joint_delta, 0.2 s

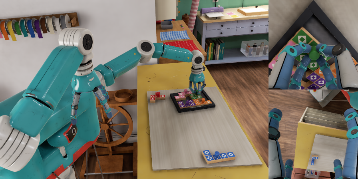R joints 122 22 -48 82 -61 115 -169, 288 31 375, 0 0 -100, 0 100 0, 126, tips 0 -73 123, 72 0 123, 0 72 123, -72 0 123. L joints 81 95 -111 52 -55 69 6, 368 760 54, 5 4 -100, 75 66 6, 17, tips 0 16 124, 14 0 124, 0 -14 123, -16 0 124. Torso joints 395. Base. Camera 752 -352 770, -52 69 -51, 82 56 -9

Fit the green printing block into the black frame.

L500500500500500499500505t500502499i502500499m500498499r498500499 B500500500
